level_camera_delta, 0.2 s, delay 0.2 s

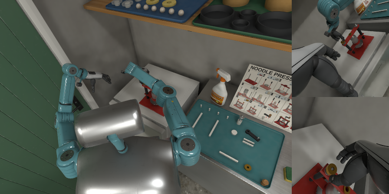R -139 822 862, 1 100 0, 49 0 87, 46, tips 15 16 124, 24 77 126, 6 77 125. L -397 715 732, 0 100 0, -84 0 -54, 96, tips 15 12 123, 21 -106 124, 4 -106 125. Base. Camera 986, -12 76 64, 99 15 0

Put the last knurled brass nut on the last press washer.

R550487448499479500501t500500500i500500500m500500500 L500500500 B500500500
